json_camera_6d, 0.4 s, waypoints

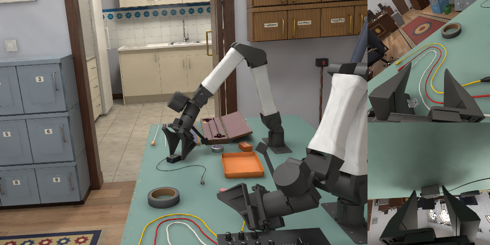R -22 126 1458, -43 85 -30, 74 14 -66, 59. L 108 180 909, -83 35 43, 54 30 79, 75. Camera 523, -7 -96 -27
{"right": {"position": [-0.022, 0.126, 1.458], "rotation": [0.520, 0.505, 0.689, 0.737, 0.144, -0.661], "gripper": 0.059}, "left": {"position": [0.108, 0.180, 0.909], "rotation": [-0.141, -0.888, 0.438, 0.538, 0.303, 0.787], "gripper": 0.075}}

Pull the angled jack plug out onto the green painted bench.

{"right": {"position": [-0.024, 0.127, 1.456], "rotation": [0.511, 0.516, 0.687, 0.738, 0.146, -0.659], "gripper": 0.024}, "left": {"position": [0.108, 0.180, 0.909], "rotation": [-0.141, -0.888, 0.438, 0.538, 0.303, 0.787], "gripper": 0.075}}
